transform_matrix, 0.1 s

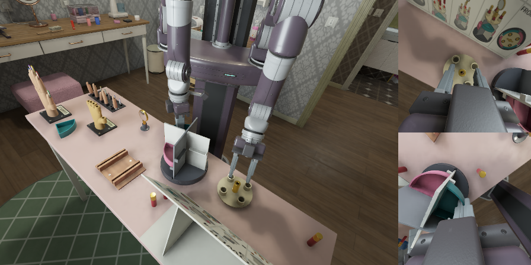R 319 -70 140, -1 4 -100, -84 -53 -1, 3. L 450 179 102, 52 -5 -85, -10 -100 0, 46. Base. Camera 871 96 618, -74 -12 -66, -24 97 9
right matrix: 0.535 -0.845 -0.010 0.319 -0.844 -0.535 0.043 -0.070 -0.042 -0.014 -0.999 0.140; gripper: 0.003
left matrix: 0.850 -0.097 0.518 0.450 -0.082 -0.995 -0.052 0.179 0.521 0.002 -0.854 0.102; gripper: 0.046
base: 0.000 0.000 0.000

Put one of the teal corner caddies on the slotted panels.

right matrix: 0.535 -0.844 -0.027 0.320 -0.843 -0.536 0.054 -0.070 -0.060 -0.006 -0.998 0.138; gripper: 0.000
left matrix: 0.850 -0.097 0.517 0.450 -0.083 -0.995 -0.051 0.179 0.520 0.001 -0.854 0.102
